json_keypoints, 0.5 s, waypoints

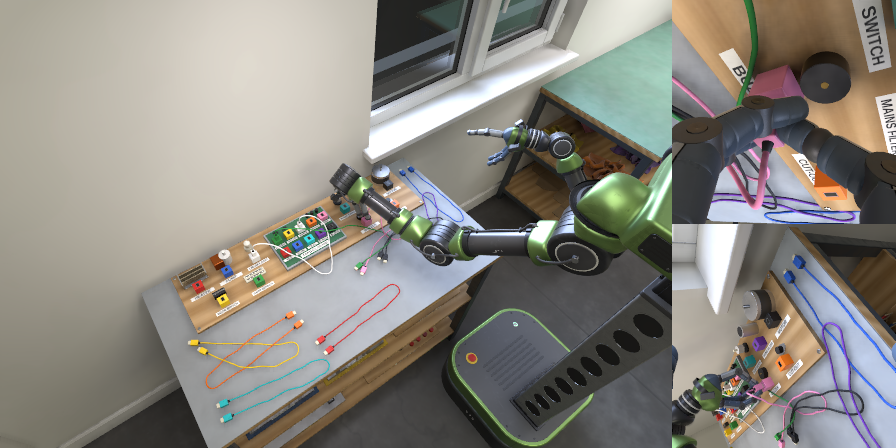R 561 -70 1025, 69 37 -62, -44 -46 -77, 126, tips 0 -75 145, 12 74 146, -12 74 146. L 661 343 858, -28 -20 -94, 85 -51 -14, 0, tips 0 4 140, 12 5 141, -12 -19 148. Base. Camera -53 923 1995, 51 -33 -79, -56 -83 -2
{"right": {"points": [478.3, -115.1, 1099.3, 593.2, -36.3, 1081.3, 529.2, -104.1, 968.8], "thumb": [0.0, -75.3, 145.3], "index": [11.5, 73.8, 146.4], "middle": [-11.5, 74.1, 146.4]}, "left": {"points": [695.2, 367.9, 970.0, 669.7, 338.2, 856.1, 652.7, 348.5, 858.9], "thumb": [0.0, 3.6, 140.2], "index": [11.5, 4.9, 140.8], "middle": [-11.5, -18.8, 147.8]}, "base": [0.0, 0.0, 0.000]}

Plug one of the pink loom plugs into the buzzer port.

{"right": {"points": [479.4, -114.5, 1098.9, 594.3, -35.7, 1080.8, 530.1, -103.5, 968.3], "thumb": [0.0, -75.1, 145.1], "index": [11.5, 73.8, 146.5], "middle": [-11.5, 73.6, 146.6]}, "left": {"points": [694.1, 377.6, 958.6, 669.0, 338.8, 847.4, 652.0, 349.3, 849.4], "thumb": [0.0, -22.2, 121.3], "index": [11.5, 20.3, 130.5], "middle": [-11.5, 18.4, 127.8]}, "base": [-0.1, 0.2, 0.000]}
